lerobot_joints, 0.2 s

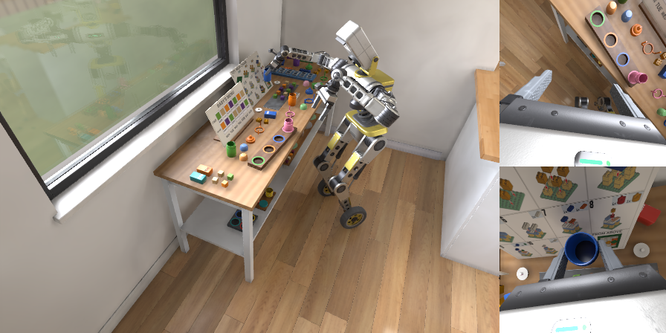R joints 137 109 -122 94 61 -74 28, 365 -665 175, 44 -37 -82, -64 -77 0, 57. L joints 114 53 -79 113 98 -98 52, 427 199 342, 37 -7 -93, -17 -98 0, 110. Torso joints 388. Base. Camera 1178 1410 1196, -23 -72 -66, -95 31 -2
{"right_j1.pos": 137.5, "right_j2.pos": 108.5, "right_j3.pos": -121.5, "right_j4.pos": 93.7, "right_j5.pos": 61.0, "right_j6.pos": -73.8, "right_j7.pos": 27.6, "right_grip.pos": 51, "left_j1.pos": 114.0, "left_j2.pos": 53.2, "left_j3.pos": -79.2, "left_j4.pos": 113.0, "left_j5.pos": 98.1, "left_j6.pos": -97.6, "left_j7.pos": 51.5, "left_grip.pos": 100, "t1.pos": 387.6, "forward.pos": 0.0, "left.pos": 0.0, "turn_left.pos": 0.0}

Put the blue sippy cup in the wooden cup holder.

{"right_j1.pos": 138.7, "right_j2.pos": 106.1, "right_j3.pos": -125.3, "right_j4.pos": 97.5, "right_j5.pos": 65.0, "right_j6.pos": -71.3, "right_j7.pos": 25.4, "right_grip.pos": 42, "left_j1.pos": 114.0, "left_j2.pos": 53.3, "left_j3.pos": -79.2, "left_j4.pos": 113.1, "left_j5.pos": 98.0, "left_j6.pos": -97.5, "left_j7.pos": 51.6, "left_grip.pos": 100, "t1.pos": 388.2, "forward.pos": -0.1, "left.pos": 0.0, "turn_left.pos": 0.0}
